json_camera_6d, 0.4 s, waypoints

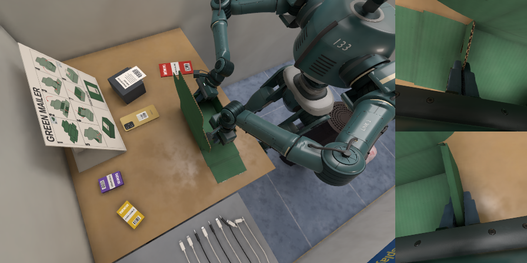R -16 -144 870, -58 52 63, -38 -85 36, 11. L 75 34 780, -18 45 87, -46 -82 33, 3. Base. Camera 766, 7 -41 -91
{"right": {"position": [-0.016, -0.144, 0.870], "rotation": [-0.723, 0.025, -0.690, -0.376, -0.853, 0.363], "gripper": 0.011}, "left": {"position": [0.075, 0.034, 0.780], "rotation": [-0.867, 0.345, -0.360, -0.464, -0.821, 0.331], "gripper": 0.003}, "base": [0.000, 0.000, 0.000]}

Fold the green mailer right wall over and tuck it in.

{"right": {"position": [-0.018, -0.134, 0.893], "rotation": [-0.726, 0.024, -0.687, -0.361, -0.864, 0.351], "gripper": 0.008}, "left": {"position": [0.074, 0.032, 0.781], "rotation": [-0.870, 0.342, -0.354, -0.459, -0.825, 0.330], "gripper": 0.003}, "base": [0.000, 0.000, 0.000]}
